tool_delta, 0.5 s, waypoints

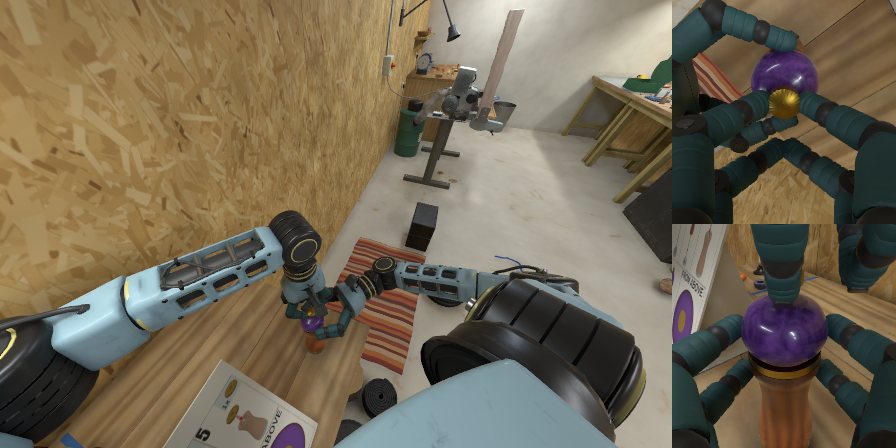R -51 534 231, -84 14 -53, -53 0 85, 49, tips 19 -32 131, 19 33 131, -19 30 131, -19 -30 131. L -65 479 245, 1 100 0, -87 1 -49, 14, tips 18 15 130, 19 -15 130, -19 -5 127, -19 5 127. Base. Camera 664, 0 68 73, 100 0 0

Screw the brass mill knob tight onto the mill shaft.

R500500500500500500485t500507499i500488498m500492498r500509498 L506487500500500593486t501482492i500527486m500516491r500484491 B500500500
